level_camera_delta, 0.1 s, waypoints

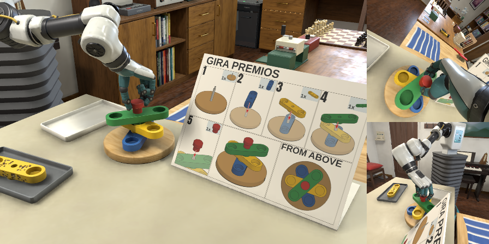R -127 410 947, 0 100 0, 72 0 70, 33, tips 16 22 125, 24 70 126, 6 70 126, -10 40 66, -21 39 59. Base. Camera 544, 0 44 90, 100 0 0

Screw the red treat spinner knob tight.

R499500499500501500484t500517495i499494498m500495497r500500498l500500498 B500500500
